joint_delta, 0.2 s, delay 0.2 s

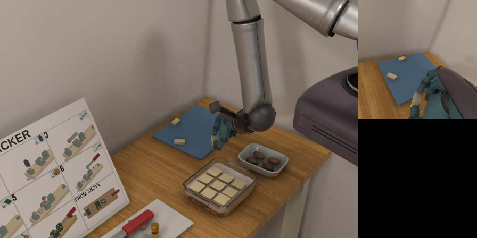R joints -19 75 7 122 35 -66 35, 432 99 81, 32 22 -92, 76 -63 11, 15, tips 17 25 107, 17 66 108, 6 44 69, -10 41 61, -22 40 55. Torso joints 932. Camera -405 953 935, 63 -54 -55, -64 -77 3

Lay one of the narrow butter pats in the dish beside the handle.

R464548433544316389509498t500500499i500497499m500500500r500500500l500499500
